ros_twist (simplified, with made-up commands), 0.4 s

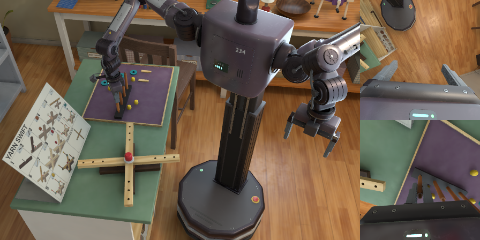R 236 -507 939, 0 0 -100, -54 -84 0, 12. L 331 359 1291, 0 0 -100, 0 100 0, 110. Base. Camera 1098 418 2084, -58 -38 -72, -56 83 1

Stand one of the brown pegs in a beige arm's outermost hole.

right_twist: {linear: {x: 0.187, y: 0.056, z: 0.072}, angular: {x: 0.01, y: -0.01, z: 0.60}}
right_gripper: {position: 0.000}
left_twist: {linear: {x: 0.001, y: 0.001, z: -0.001}, angular: {x: 0.00, y: 0.00, z: 0.00}}
left_gripper: {position: 0.110}
cmd_vel: {linear: {x: 0.000, y: 0.000}, angular: {z: 0.000}}
